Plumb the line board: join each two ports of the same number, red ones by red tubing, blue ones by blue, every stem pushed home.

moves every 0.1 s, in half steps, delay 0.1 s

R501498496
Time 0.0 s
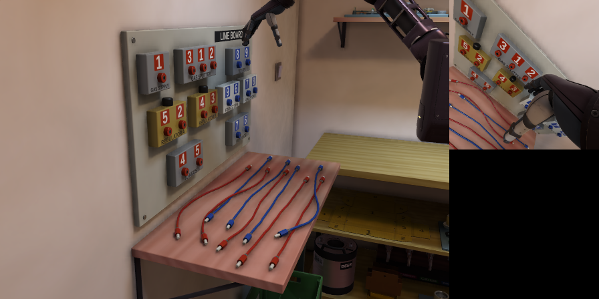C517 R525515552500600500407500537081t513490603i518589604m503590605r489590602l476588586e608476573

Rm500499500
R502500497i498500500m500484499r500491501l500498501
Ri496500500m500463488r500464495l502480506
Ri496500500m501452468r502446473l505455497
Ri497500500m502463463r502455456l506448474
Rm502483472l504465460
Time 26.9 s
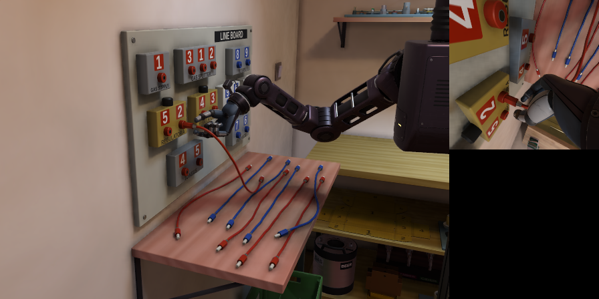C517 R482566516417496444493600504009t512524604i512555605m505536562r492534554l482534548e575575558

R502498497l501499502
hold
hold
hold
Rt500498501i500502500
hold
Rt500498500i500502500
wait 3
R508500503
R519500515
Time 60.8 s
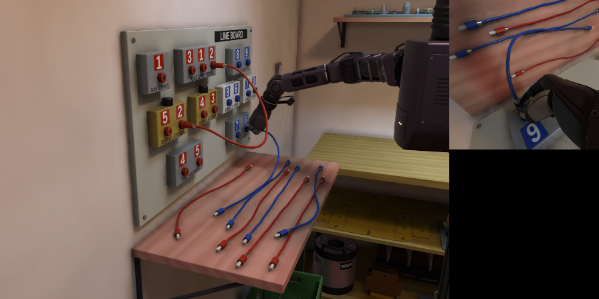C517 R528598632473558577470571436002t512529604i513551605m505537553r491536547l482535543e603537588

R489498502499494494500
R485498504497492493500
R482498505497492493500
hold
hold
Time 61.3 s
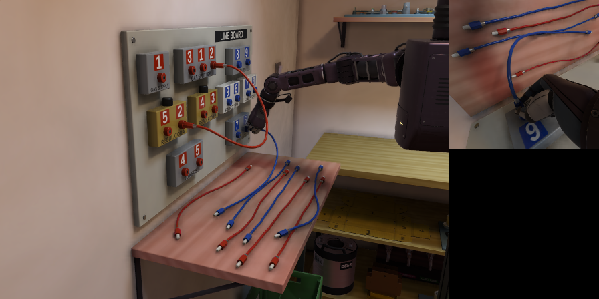C517 R526598633472560574476571434002t513529604i513551605m505537553r491536547l482535543e598537587

hold
R497500498503506507500t501512496i502488496
R501500496504510512500t500499500i500499500
R502500497503508509500t500498500i500502500
R502500497502504504500t500498500i499502500
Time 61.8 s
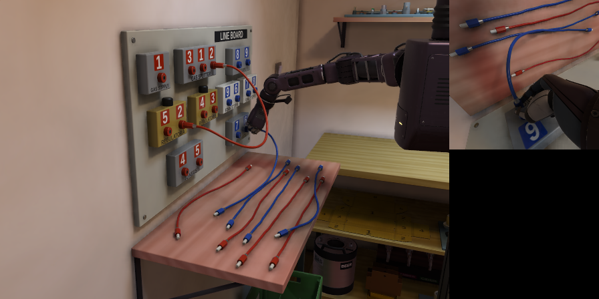C517 R526598633472559576472571435003t514528604i514551605m505537553r491536547l482535543e600537588

R508502496
R514502493
R521504490
R524504489
R517502492
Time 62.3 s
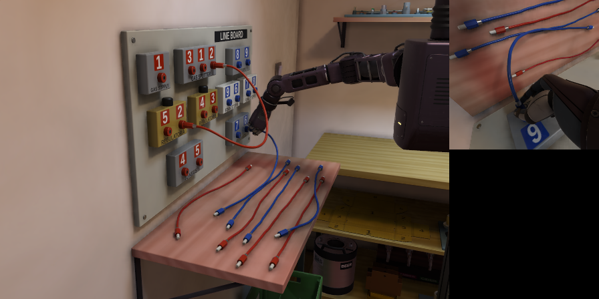C517 R529599632473558577470571436006t513526604i513553605m505537553r491536547l482535543e604537589

Rt500499500m500500502r500499502l500499502
Rm500500504r500499503
Rm500498505r501497504l501498505
Rt499504500i500496500m500500508r501499507l501498506
Rm500500506
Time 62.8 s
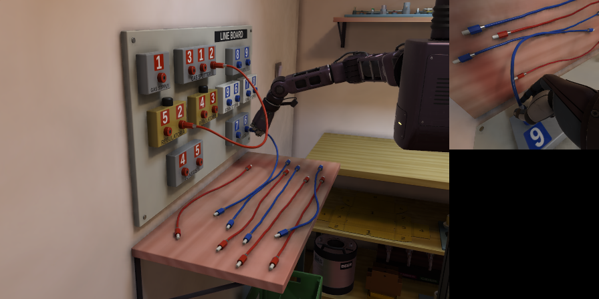C517 R531599631473558577470571436007t513526604i513553605m505537556r491534550l482534545e606536589

R499498497i500495500
Rt500504500i501495500
Ri501495500
Rt500504500i501495500
Rt500504500i501494499
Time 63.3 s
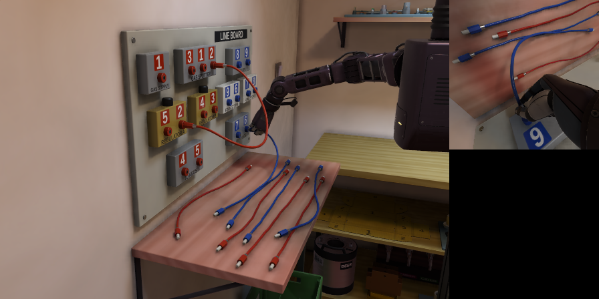C517 R531599631473558577470571436000t513530604i514548606m505537562r492534555l482533550e606536589

Rt500506500i501494499
Rt500507499i501493498
Rt500508499i500498499
Rt500513496i501487496m500500499r499500499l500500499
Rt502522491i504477490m500500497r499500497l500500498
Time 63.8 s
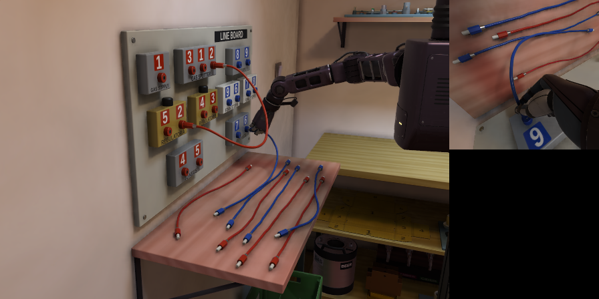C517 R531599631473558577470571436000t513532605i514546606m505537562r492534555l482533550e606536589

Rt503528485i506469484
Rt503530485i506470484m500500497l501500498
Rm500500497r500500498l501501498
Rr500500498
R496498499m500500497r500500498l500500498
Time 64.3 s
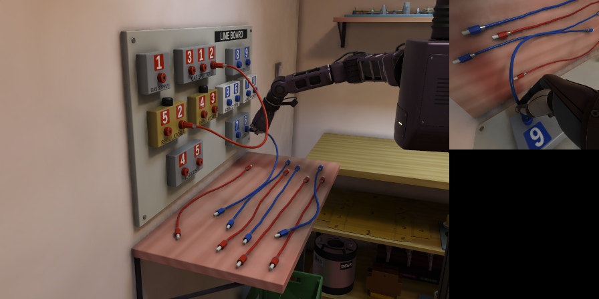C517 R531599631473558577470571436000t513534605i514543605m505537558r491534552l482533547e606536589

R487498501t501521491i504480490r500500498l500500498
R478498504t501523490i504478489m500500498r500500498
R468498508t502525488i505476487m500500498r500501498l500501498e466500494
R465498510t502528486i505473485m500500498r500501498
R465498510i505473484m500501498
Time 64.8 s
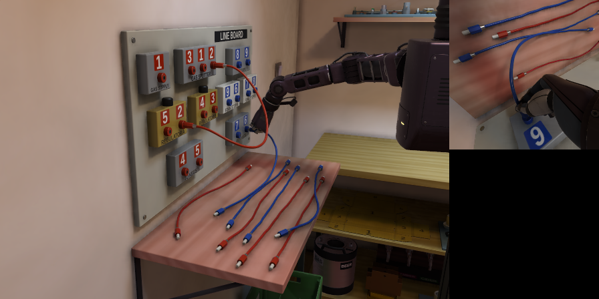C517 R530599632474558577470571436000t514535605i515542605m505537555r491534549l482534545e603537588

R468498508r500501498l500501499
hold
Rr500501499l500501499
hold
R470498506
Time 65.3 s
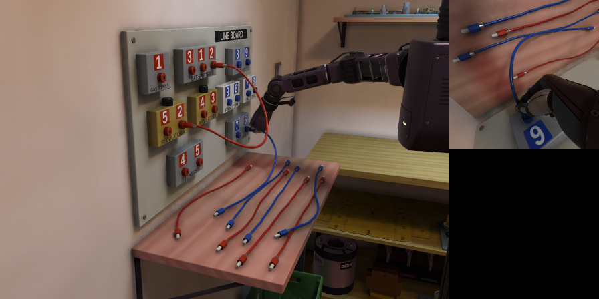C517 R529599632474558577470571436000t515535605i515543605m505538553r492535547l482535543e600537588

R470494506
hold
hold
hold
R480496501
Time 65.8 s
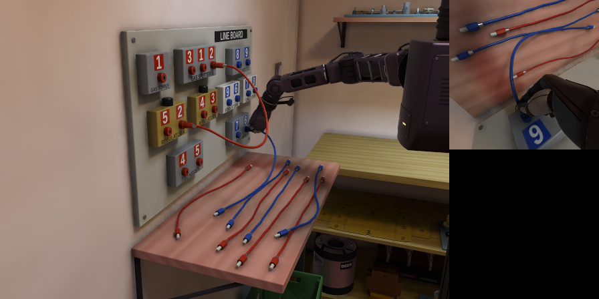C517 R529599632475559577470571436000t515536605i515543606m505538553r492536547l481535543e599537588

R491498499
R501498496
R506498492
R506498492
hold
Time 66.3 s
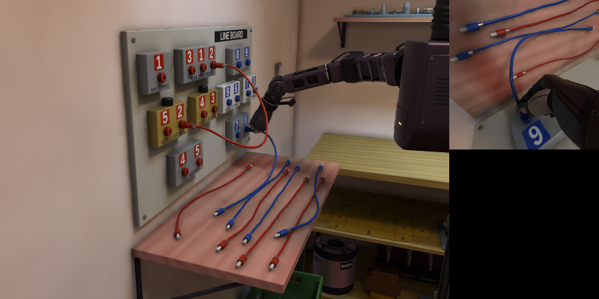C517 R529599632473558577470571436000t514536605i514543605m505538553r492536547l481535543e603536589

Rt502524488i505476487
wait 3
Rt501521490i504479489
Rt500509496i502491496m500499504r500500501l501499503
Rt499495499i499505499m500498507r500499505l501498505
Rt499490500i499511500m500500506r500498508l501498506
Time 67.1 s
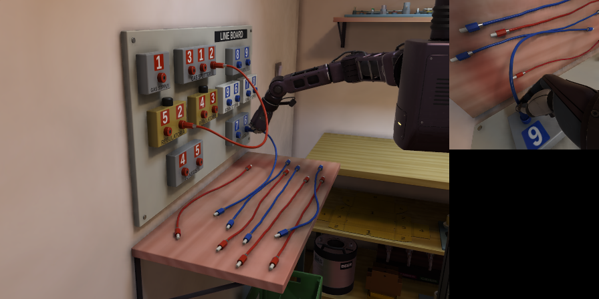C517 R529599631472558577470571436000t514535605i514543605m505537555r492536548l482535544e604536589

Rt499490500i498511500m500500505
Rt500491500i498510500m500500504l500499503
Rt500497500i499503500
Rl500500501
R499498497i500498500
Rt500501500
hold
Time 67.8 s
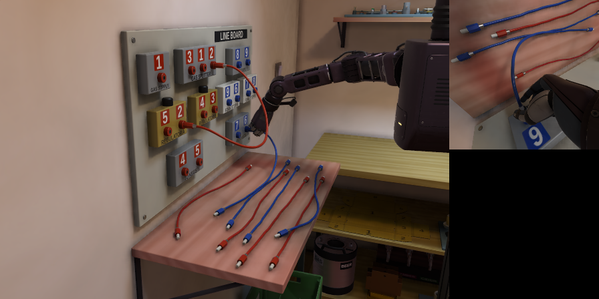C517 R530599631473558577470571436008t512524605i513554605m505536563r492534555l482533550e605536589

hold
Rt500497500i500503500
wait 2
Rt500499500i500501500
R501492491
R502482479500502500500
R508478462492510504500
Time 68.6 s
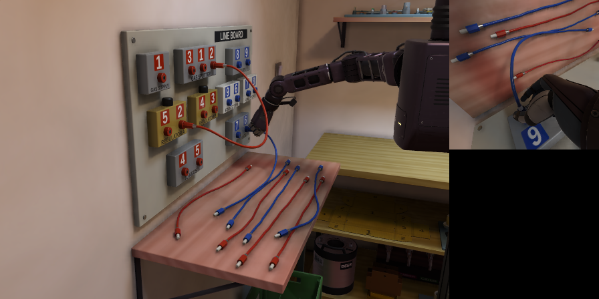C517 R530598631473558577470571436012t512522605i513556605m505536563r492534555l482533550e605536589

R518480447482524509500
R525490433471536512500
R524504420465542513500
R521518413462544513500
R521524413461546515500
